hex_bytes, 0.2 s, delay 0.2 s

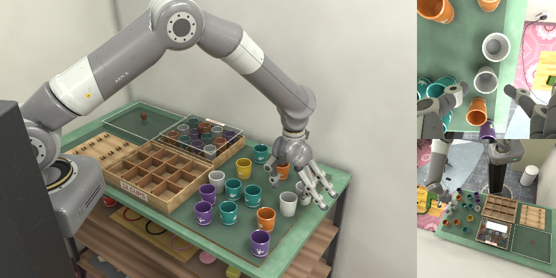R 208 729 894, 1 100 -1, 79 -1 -61, 64, tips 0 -45 176, 30 122 160, 0 43 178, -30 119 162. Base. Camera 835, -2 52 85, 100 5 0

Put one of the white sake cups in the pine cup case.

8007FF8BA800800800936800800800800800800800800800800800800800800800
